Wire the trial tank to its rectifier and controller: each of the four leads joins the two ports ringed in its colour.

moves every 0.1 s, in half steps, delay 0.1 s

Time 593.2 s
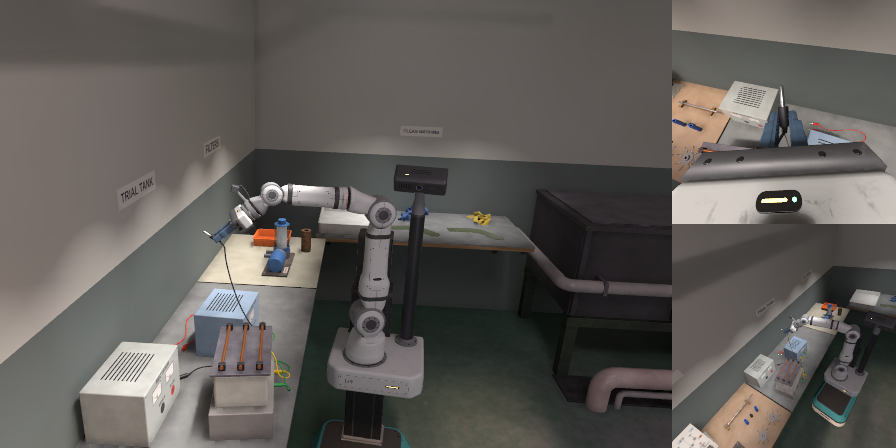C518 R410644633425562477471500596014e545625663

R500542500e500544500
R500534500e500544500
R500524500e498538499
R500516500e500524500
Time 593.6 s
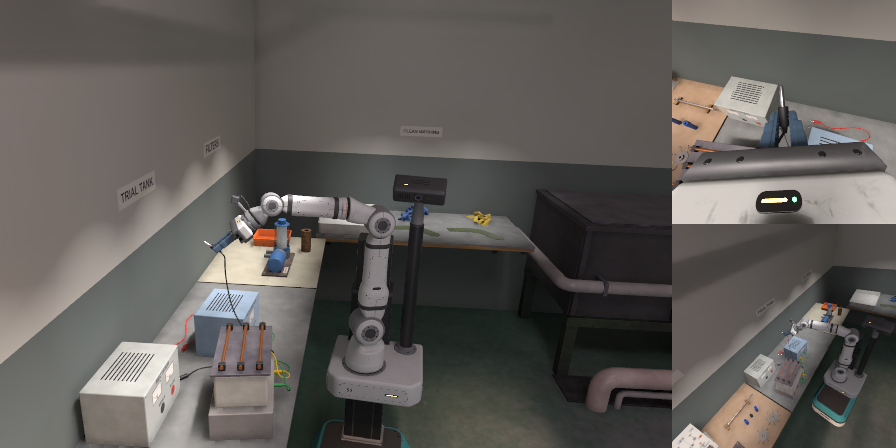C518 R410652633425562477471500596014e544634663

hold
hold
R504502501
R519512501503498492500
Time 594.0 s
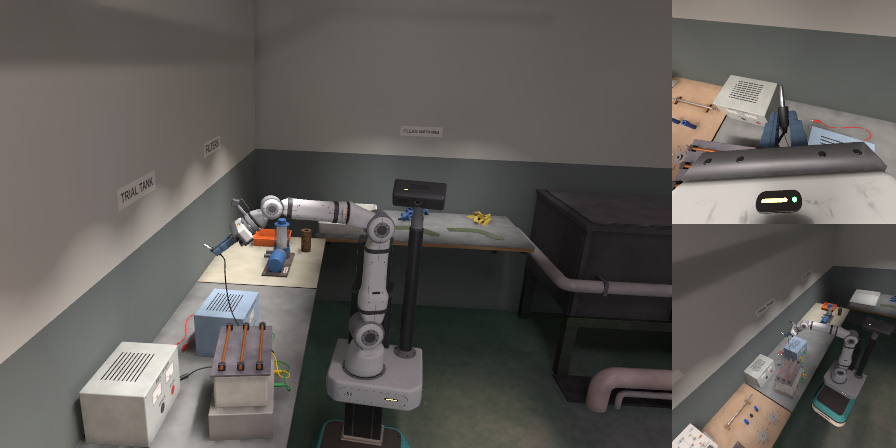C518 R410653633425562477471500596014e545635663

R538522503505498484500
R559534504509496474500
R577546506511494468500
R590554509513494462500
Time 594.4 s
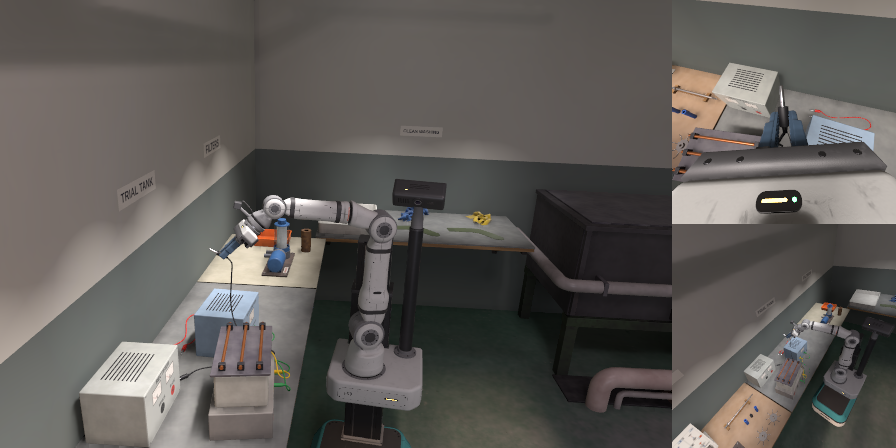C518 R419658633433571478469500595014e548635664

R596558508513494458500
R600558506515494456500
R600560506515494459500
R595560502515494462500
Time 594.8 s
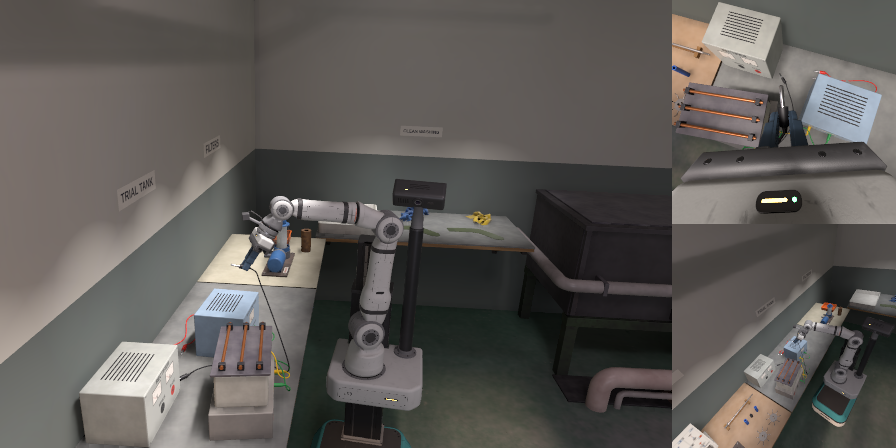C518 R438670635456589484465500594014e554635666

R590560496513496465500
R579562486511500471500
R573562481509502477500
R565562475506502482500
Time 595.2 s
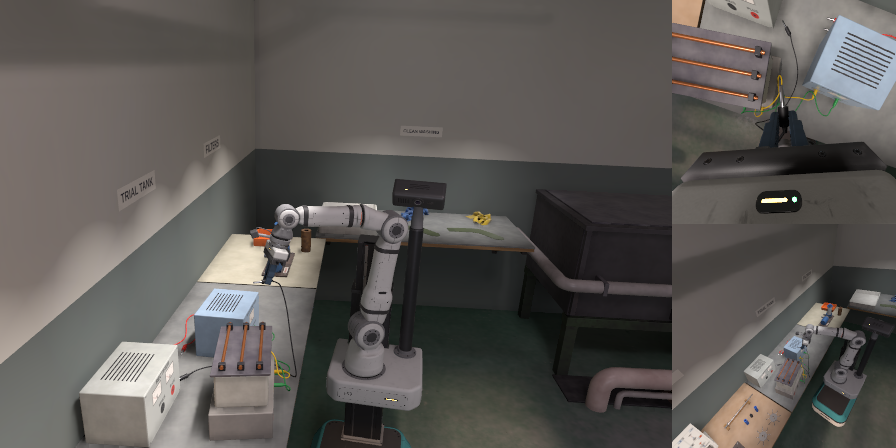C518 R455682633477597491463500593014e557636669

R558560471505504484500
R555560466504506488500
R550560465503506490500
R546560464501506491500
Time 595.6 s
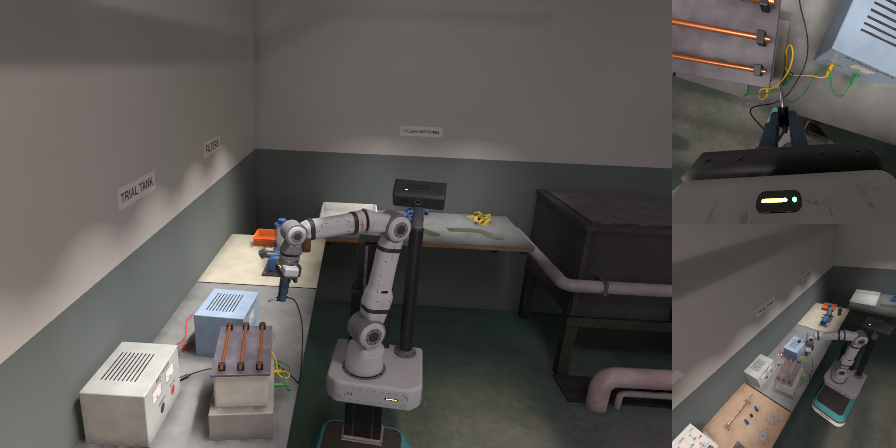C518 R469696627487599496467500594014e559637672

R541560463500508493500
R535560461501508496500
R530560462500508500500
R523560462499508502500
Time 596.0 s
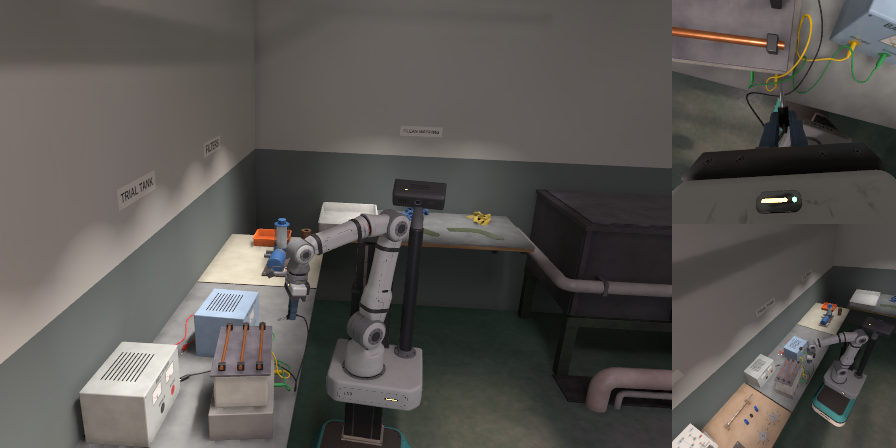C518 R475707620490599497471500596014e557637675

R518558461498510503500
R512558459498510506500
R509556460497510508500
R508556461497510508500
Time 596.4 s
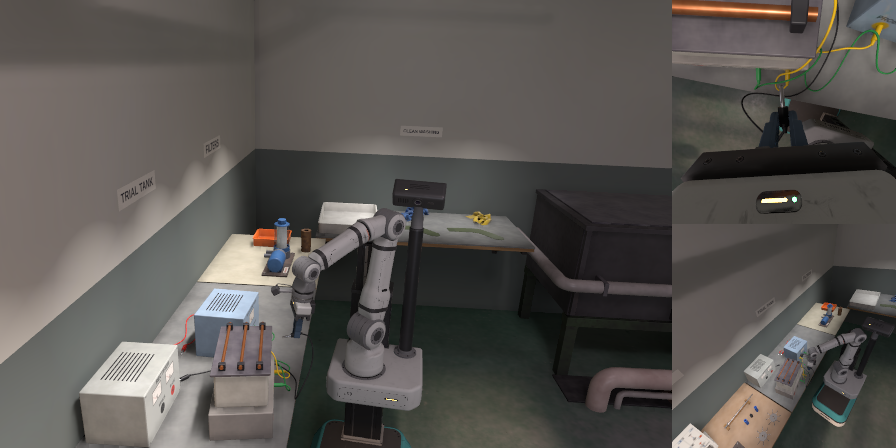C518 R479719612487599497478499598014e552636674

R506554465497510508500
R503554465499508509500
R502552467499508509500
R501550468498506506500
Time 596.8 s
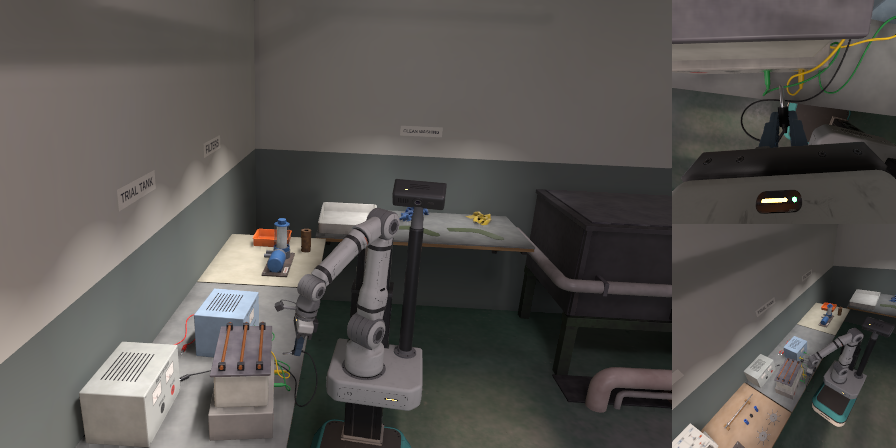C518 R480730605481598497484500599014e546635670

R498550472498506506500
R496546472498504506500
R496544475498504506500
R496534482499504504500
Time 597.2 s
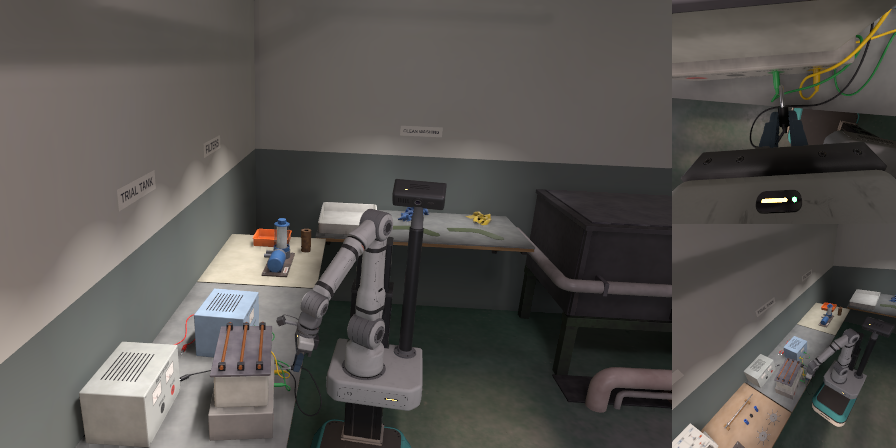C518 R480740599476597497488500599014e541634664

R497524488
R499512492
R500504497499500502500
hold
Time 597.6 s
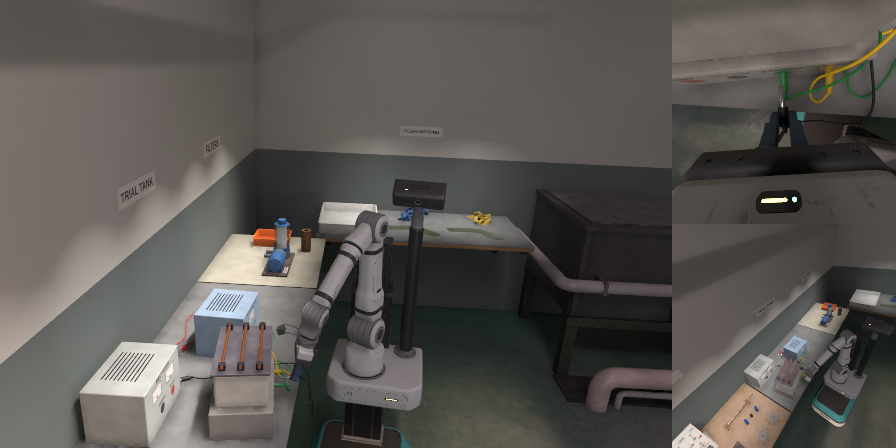C518 R479745597475597497490500599014e538634661

hold
hold
hold
hold
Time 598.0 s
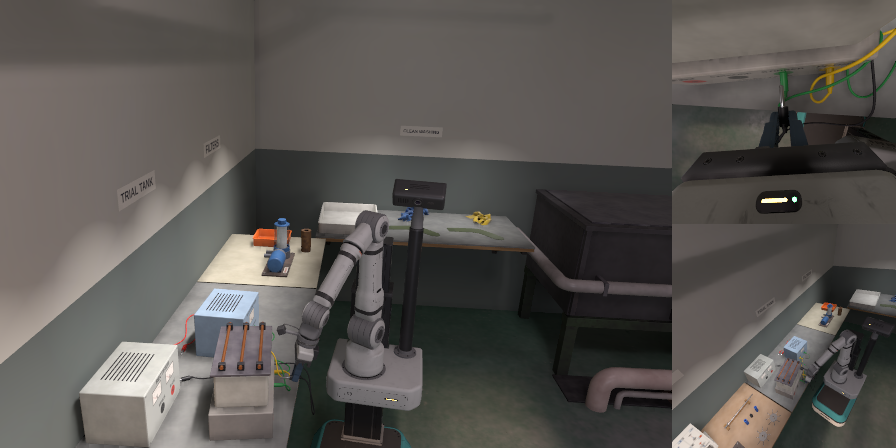C518 R479745597474597497490500599014e539634661

hold
hold
hold
hold
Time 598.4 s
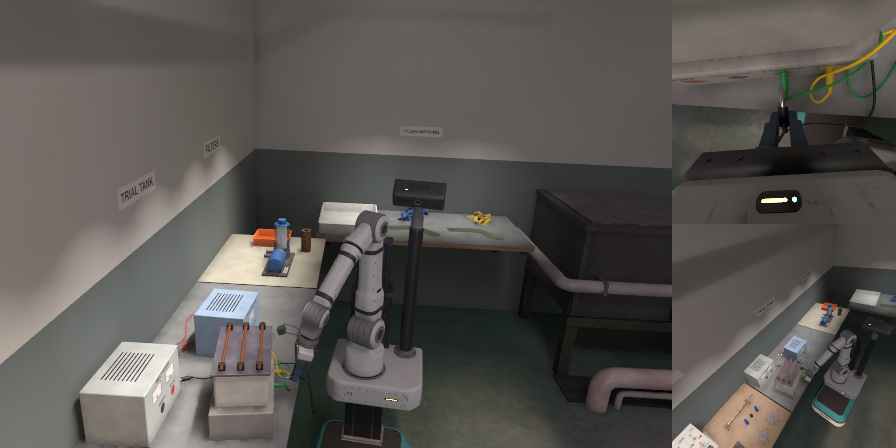C518 R479744597474597497490500599014e539634661

hold
R499504482
R499506464
R499510447
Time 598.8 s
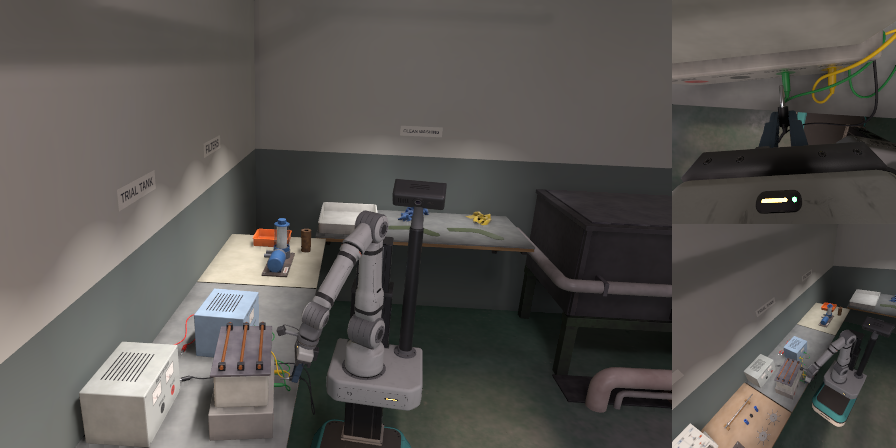C518 R479745593474597497490500599014e537635658

R501512444
R500520446500500500500
R498526452
R493526463
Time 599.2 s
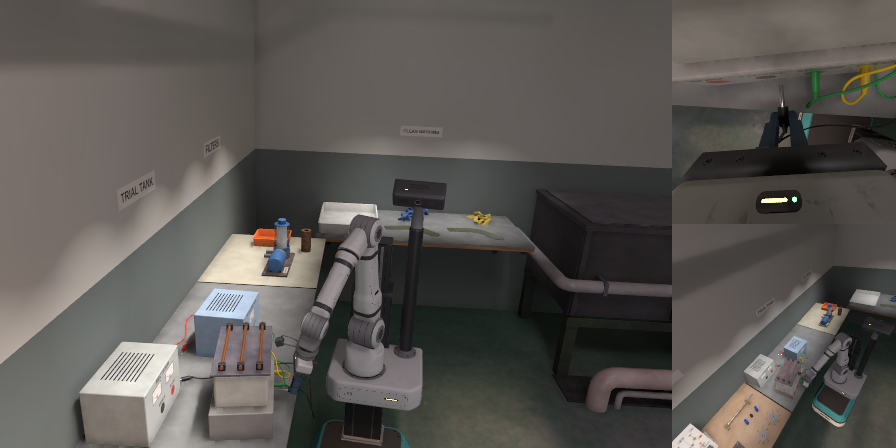C518 R479749583474597498490500599014e531636648

R487518473
R487510488
R486504495
R487500498
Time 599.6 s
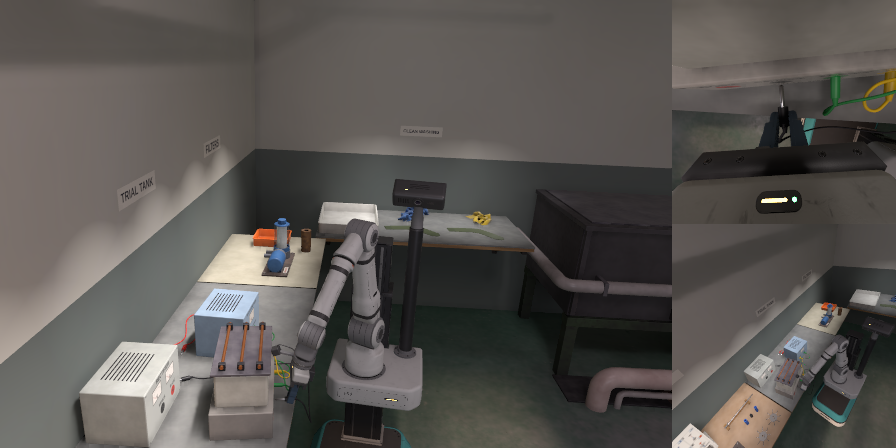C518 R477752579474597497490500599014e529637644

R488498499
R493498500
R496498499500500500500
hold
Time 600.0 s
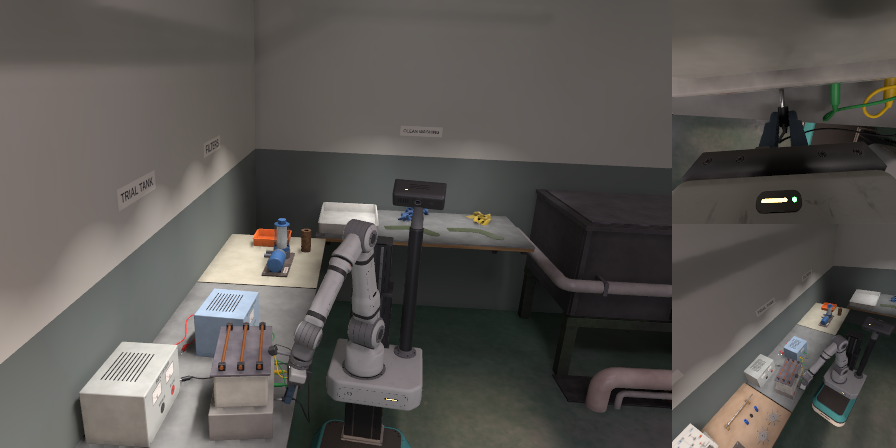C518 R475752579475597498490500600014e528637643

hold
R491500499
R482500497
R477500498
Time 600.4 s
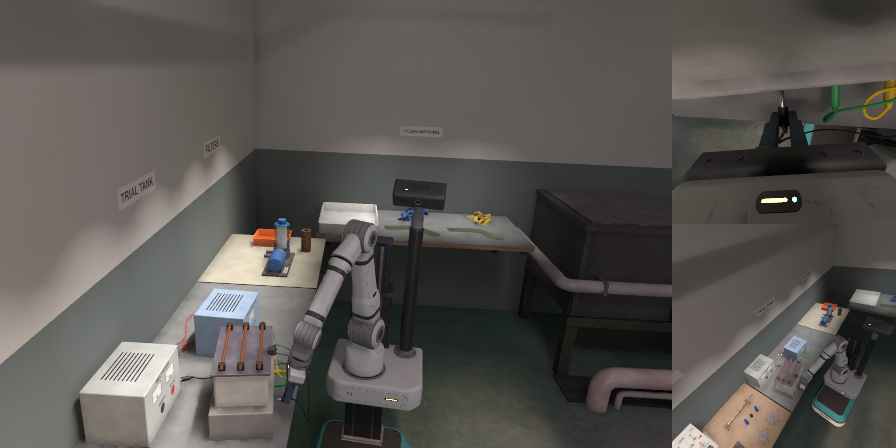C518 R473752579475597498490500600014e527637642

R475500497
R472500497
R471500496
R465500497
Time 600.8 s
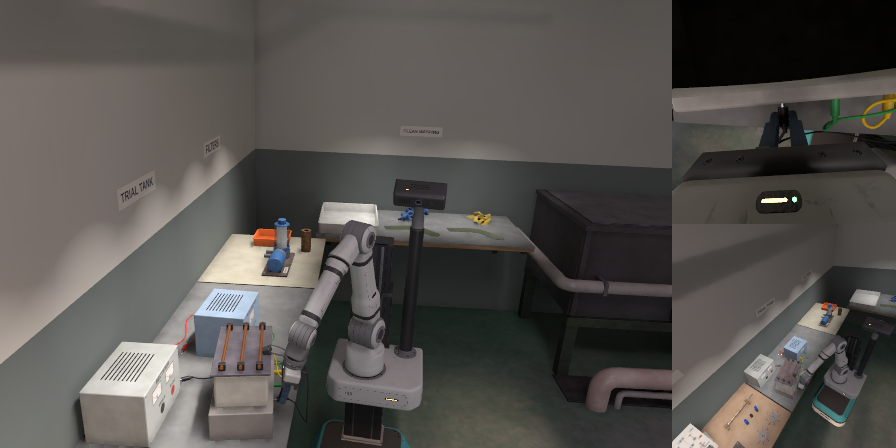C518 R470752579476597498490500600014e525638641

R468500496
hold
R477500498
hold
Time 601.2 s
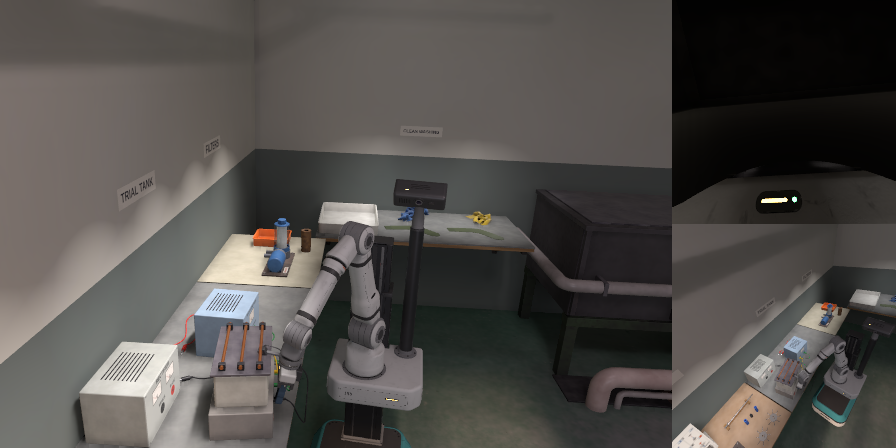C518 R468752578477597498490500599014e524638640

R480500497
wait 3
R487500498
R491500499
R497500498
R501500498
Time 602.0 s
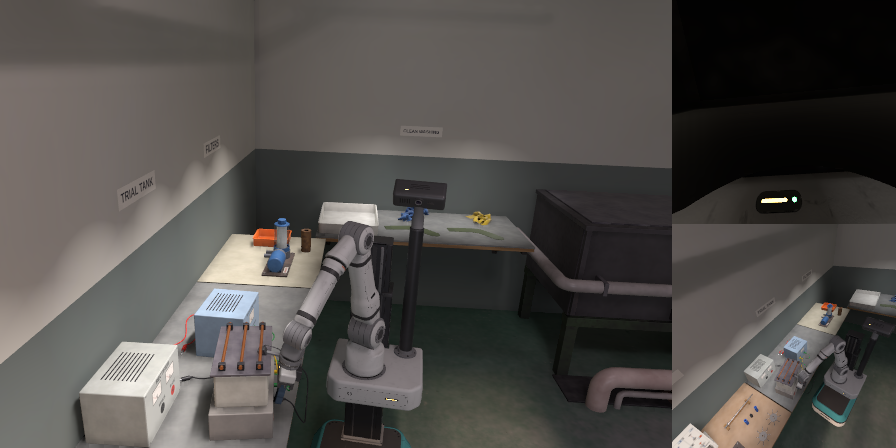C518 R468752578476597498490500599014e524638640

hold
hold
R503500500499500502510
hold
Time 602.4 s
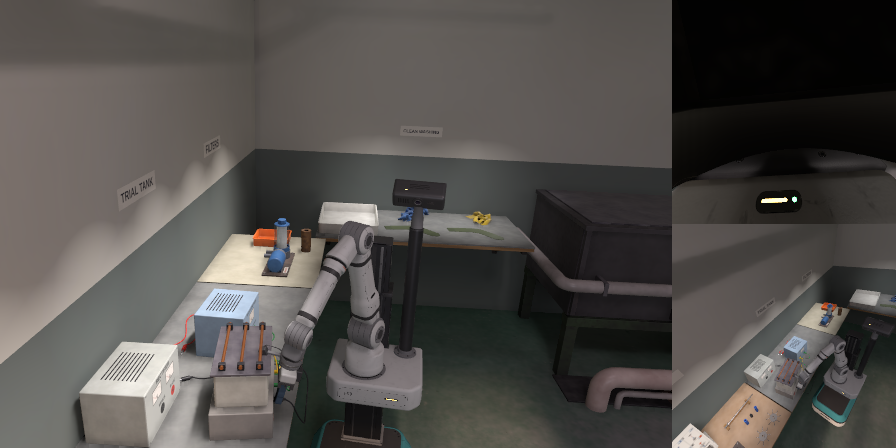C518 R468752578475597498490500600014e525638641

hold
hold
hold
hold
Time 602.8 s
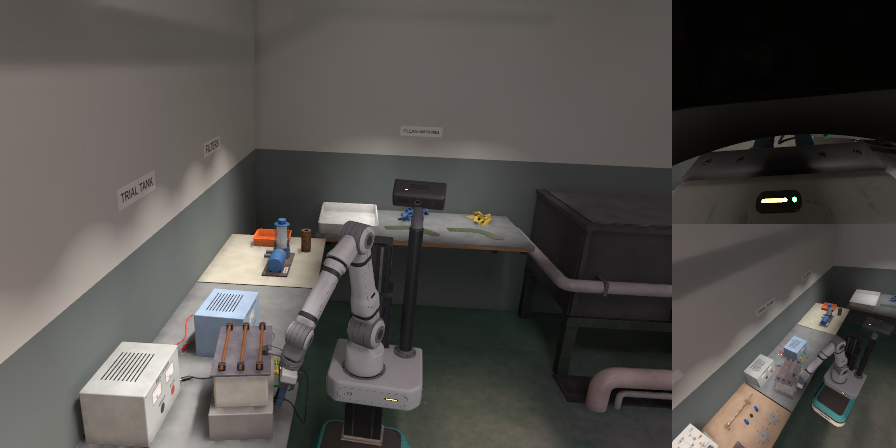C518 R469752578474597497490500600024e525638641

R500480500
R502458501
R504440501
R504436501
R503436500
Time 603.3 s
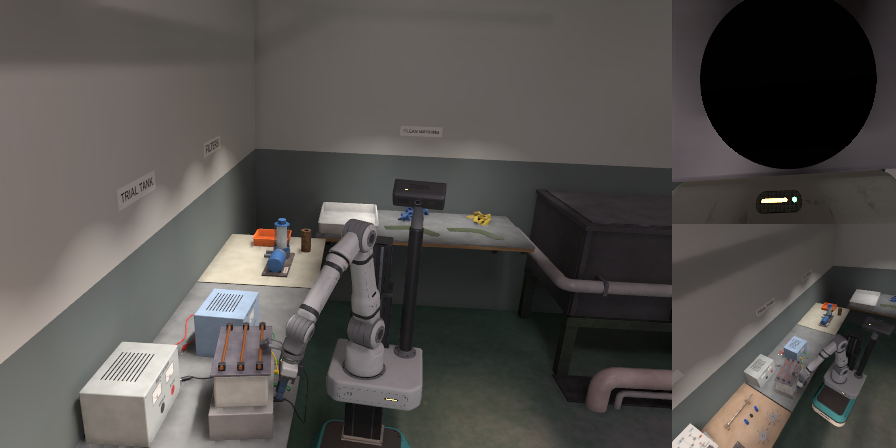C518 R469742578474597497490500600024e529636646

R504436501
R506428502501500498500
R506414505501494498503
R509394514502478494500
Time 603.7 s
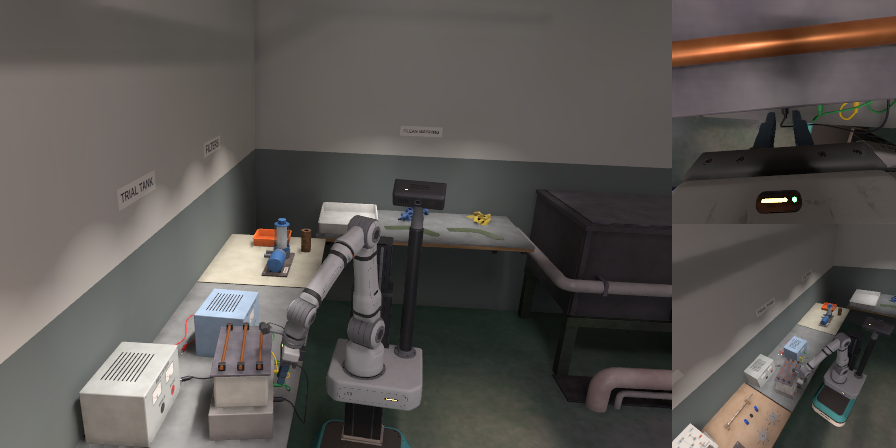C518 R470727579475597497489500599026e533635652

R508382523503460490500
R488384531504442488500
R458398531505430486500
R426428530507422488500
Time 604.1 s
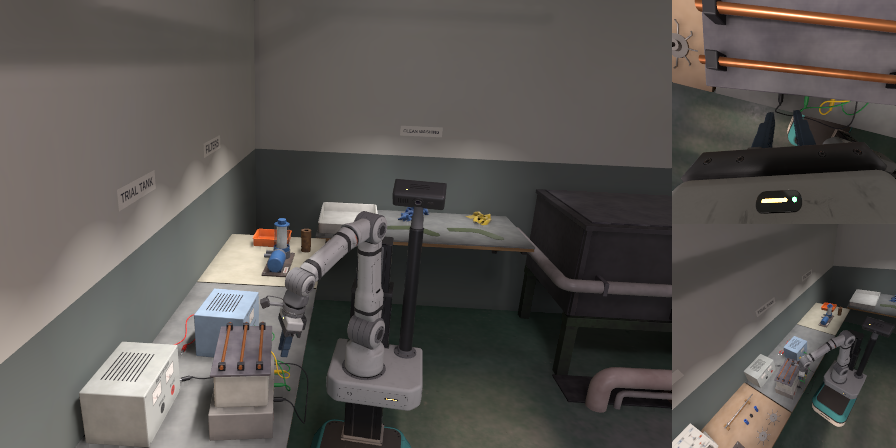C518 R469706583483598493460500592027e537635659

R404458529507418490503
R390482529510418493500
R386494528512418494500
R384500527512416494500
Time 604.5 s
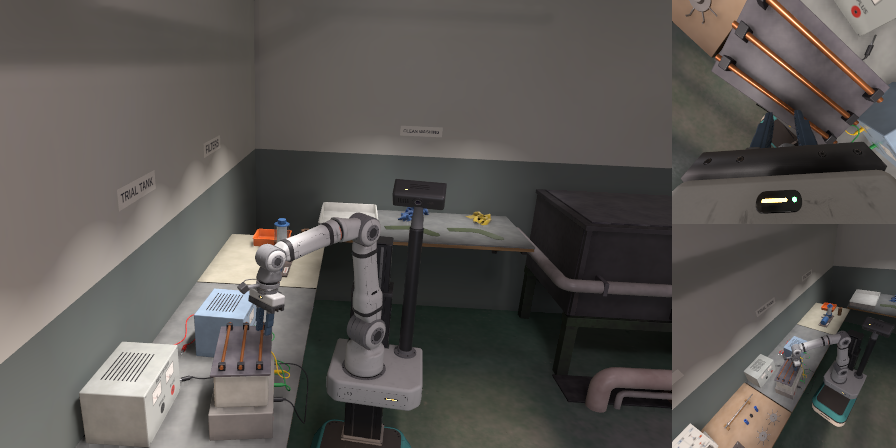C518 R450698589494600492417500556030e524636651

R386502528512416497500
R386504528511418498500
R388508528512418501500
R394518530512418504500
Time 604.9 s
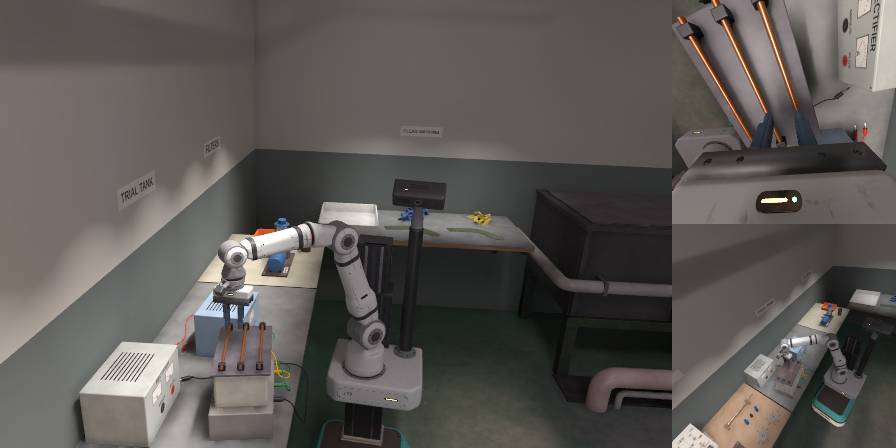C518 R424699595501600499400501495030e504643642

R406530531512418504500
R422548532511418505500
R434568533510418507500
R445580534510418510500
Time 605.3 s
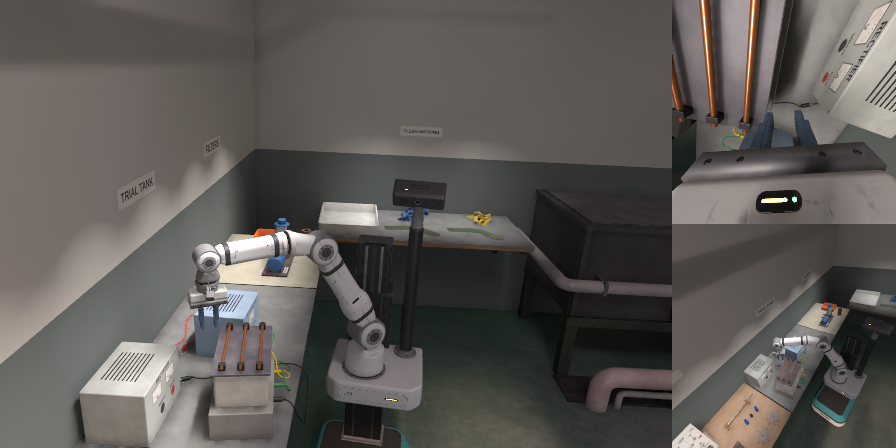C518 R407708602496600506419500441030e493649640

R451584534509418509500
R451590534507418510500
R453596535506418512500
R458602531503422512500
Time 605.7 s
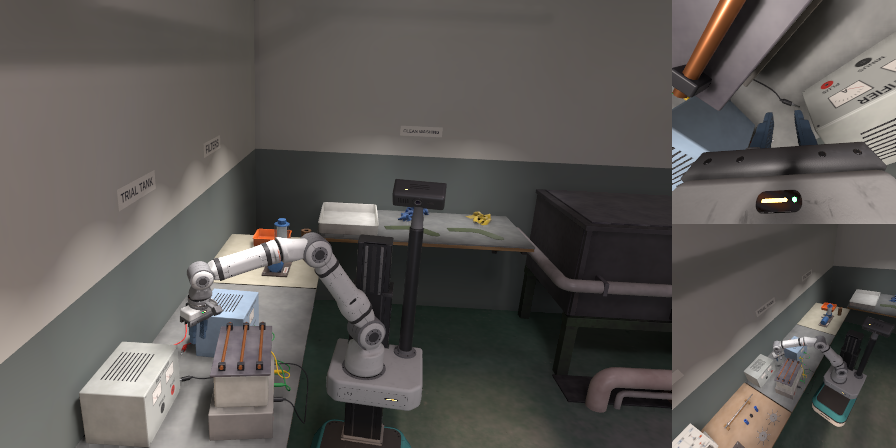C518 R398724608487599506457500410030e490650641

R463604527502428511500
R465592521502444511500
R468574516500460510500
R475550511500474507500
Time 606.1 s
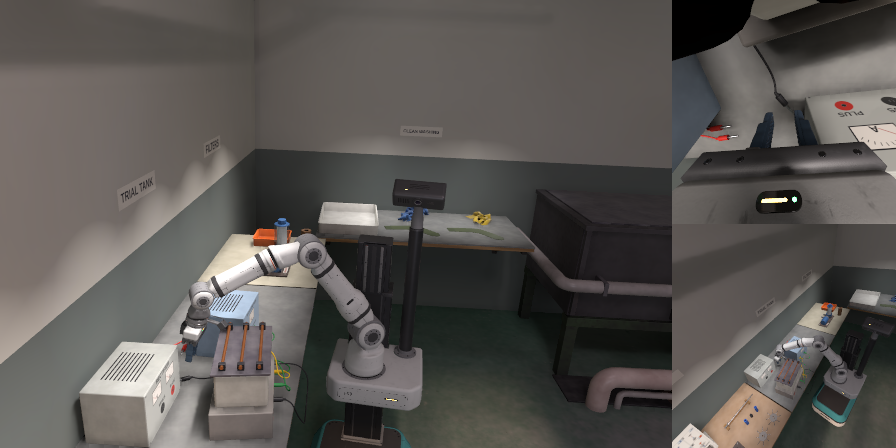C518 R390743613478598500501500400030e485653643

R481534509499484504500
R490514503
hold
R500500500500500500500
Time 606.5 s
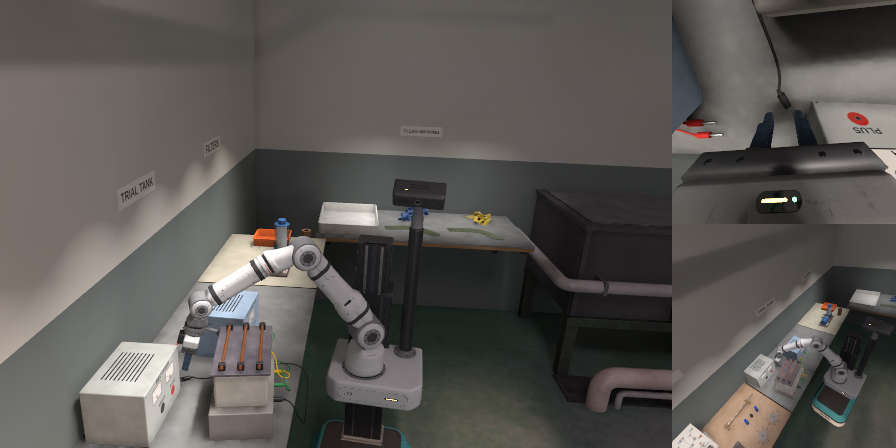C518 R387749614476597497511500401030e482655643

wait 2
R500514500
R500528500
R500544500
R502548501
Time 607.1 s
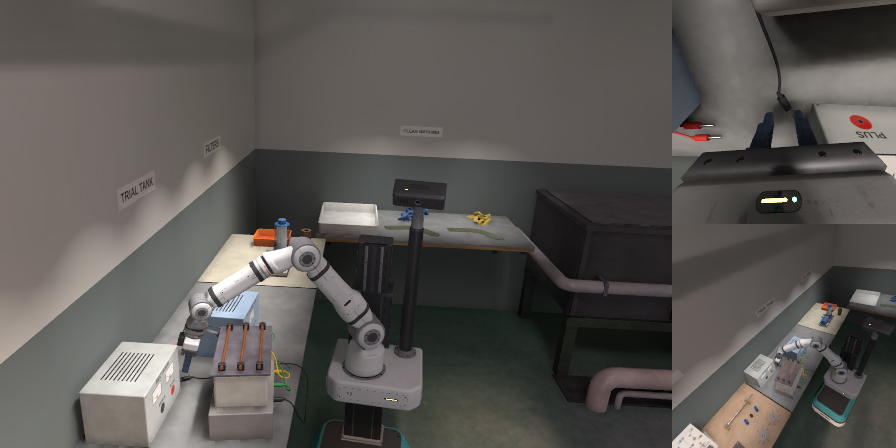C518 R387753614476597498511500401030e481656643

R502546501500502500500
R500538500
R500526500
R502516501
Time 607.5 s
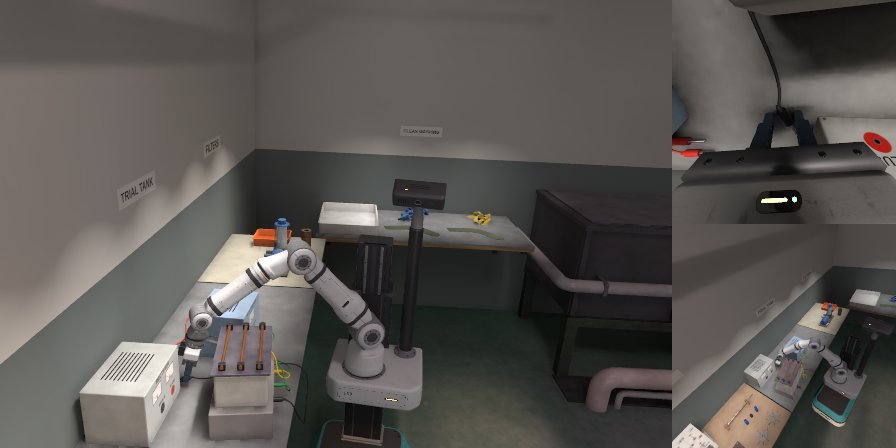C518 R387762615476597498510500401030e478658642

R502508501
hold
R500510500501500498470
hold
hold
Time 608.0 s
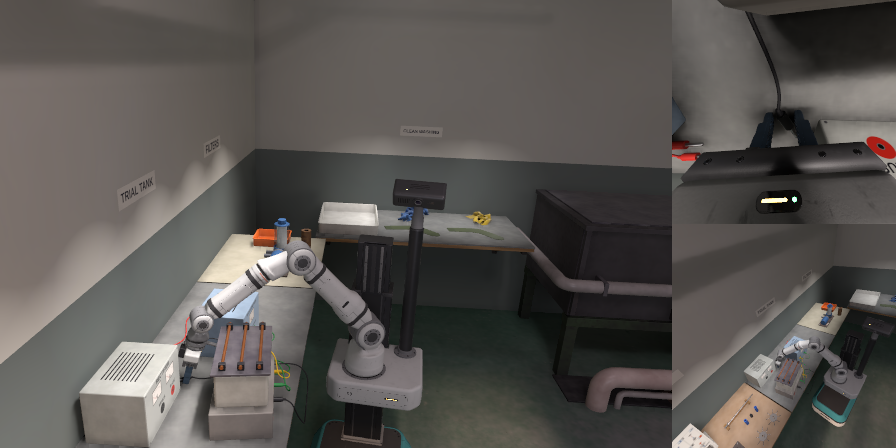C518 R387762614476597497510500401028e478658642

hold
hold
hold
hold
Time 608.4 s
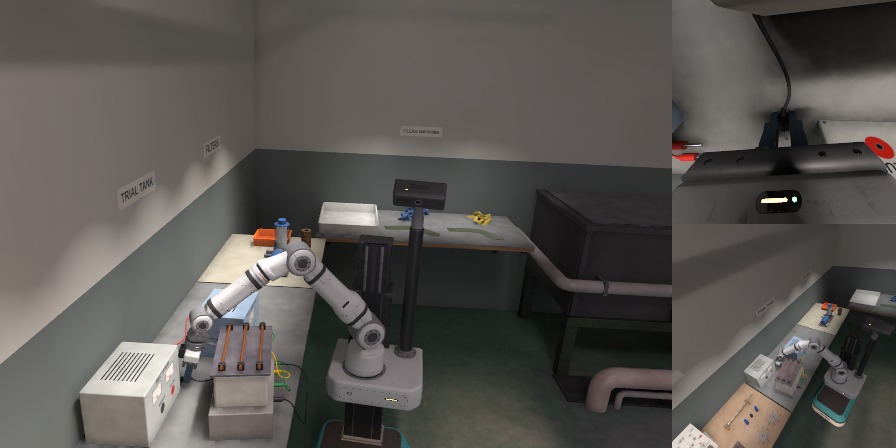C518 R387762614476597497510500401014e478658642

hold
R504494505
R508474506
R515444503
R520418500
R523396492499504504500
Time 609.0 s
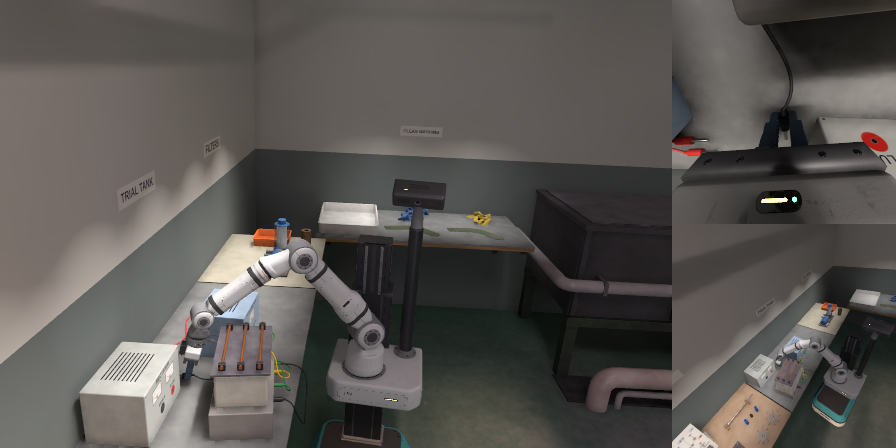C518 R389755615476597498510500401014e483654643

R523380482499510509500
R527374470500514510500
R528380461500516510500
R530396445500514510500
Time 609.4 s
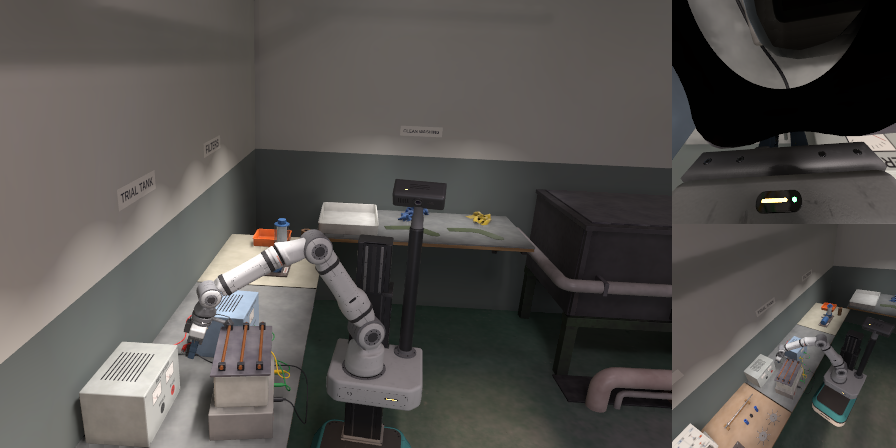C518 R395729610469595500502500400014e496646644

R533412428500512510500
R532442405500508510500
R530466388500504510500
R528488380500502510500
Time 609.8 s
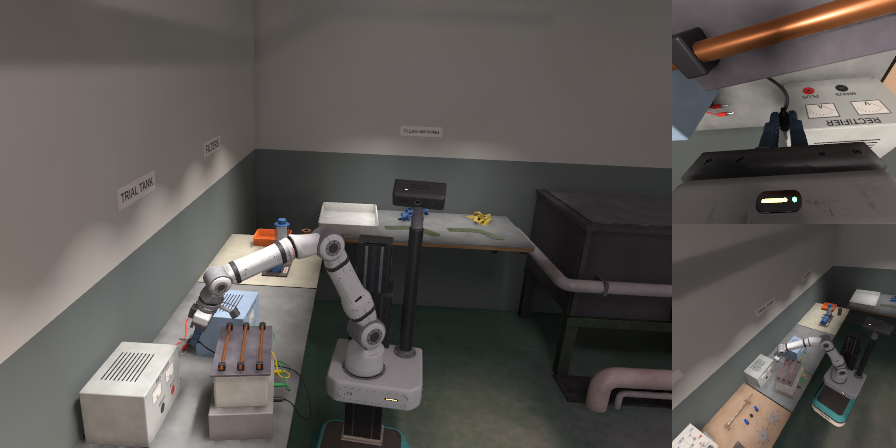C518 R401716595463593502496500400014e502645639

R529500385499500509500
R529508402499500509500
R527510426498498506500
R522508449499498504500
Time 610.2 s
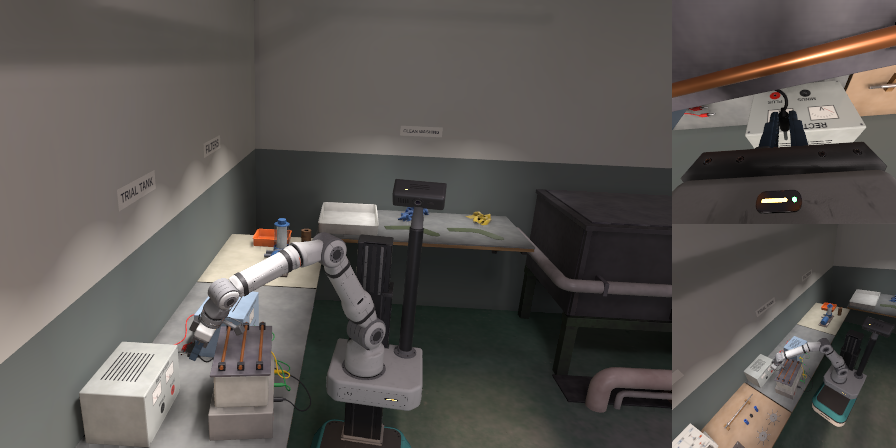C518 R407716573458591502495500400014e502647630

R518506469
R509504484
R504502495
hold
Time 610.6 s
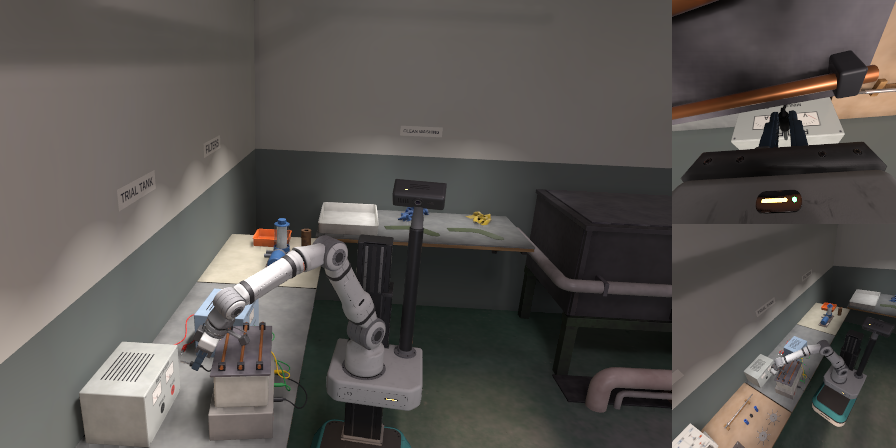C518 R410717567456590502496500400014e503648629

hold
hold
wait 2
R482510494500500493500
R465522487499500484500
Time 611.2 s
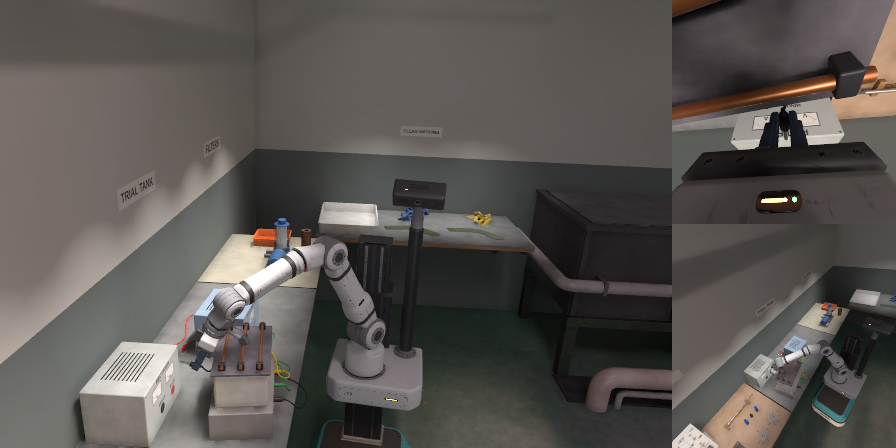C518 R408718567459591502496500400014e502649628

R449532482499500477500
R449534482499500477500
R459538488499498482500
R471544492498498489500
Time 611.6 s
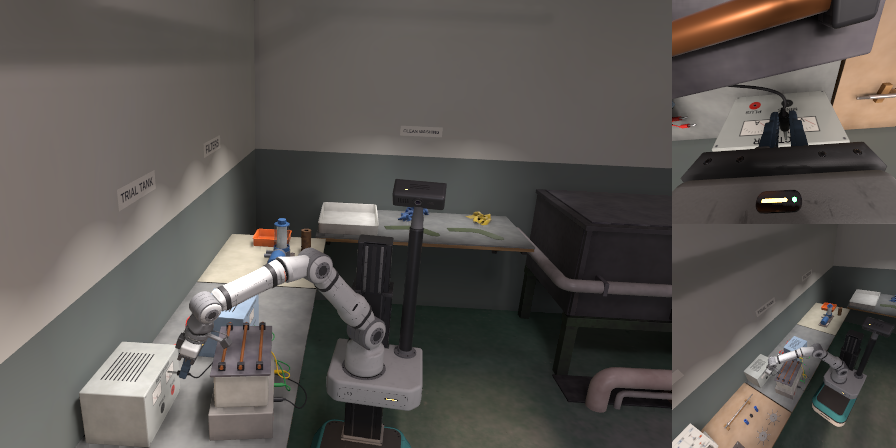C518 R399725564472596502496501400014e488659621

R488540496499500494500
R495538496
R498538499
R500538500
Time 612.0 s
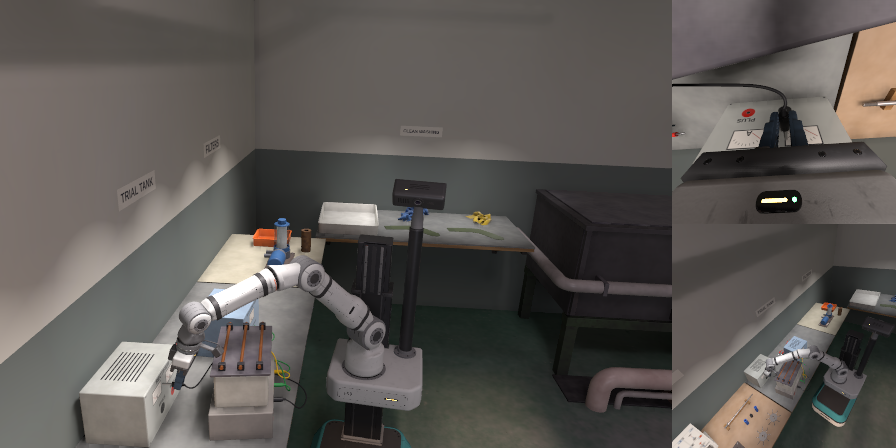C518 R397733563474597501496500400014e485662619

R502540501
R500540500
R500540500
R500538500
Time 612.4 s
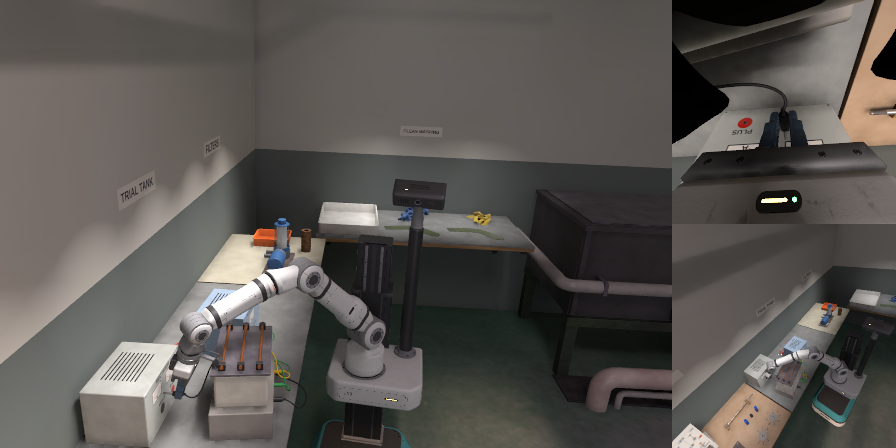C518 R397742563474597501496500400014e484664619

R502538501
R500536500
R500534500
R500528500
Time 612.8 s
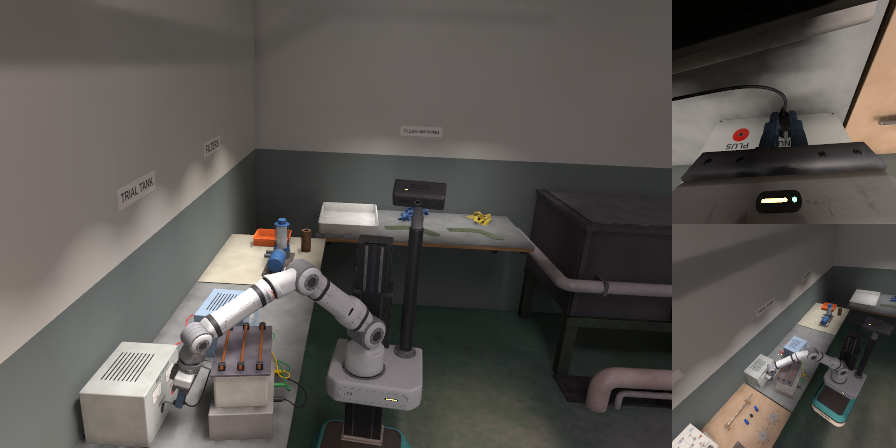C518 R398749563474597501496500400014e483665618

R499520502
R494516501
R492510501
R487504501
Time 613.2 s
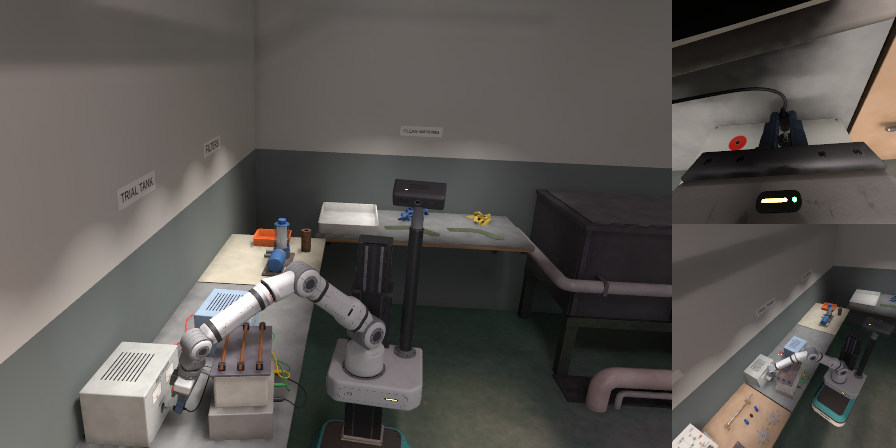C518 R397752563474597501496500400014e482667617

R487498501
R487498501
R493500500
hold
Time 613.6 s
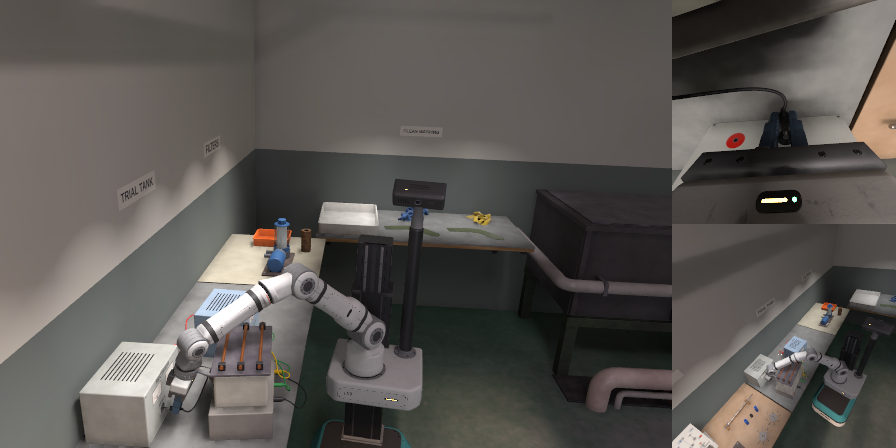C518 R394752564474597501496500400014e480668617

hold
R490500500
R482500501
R476500500
R474500501
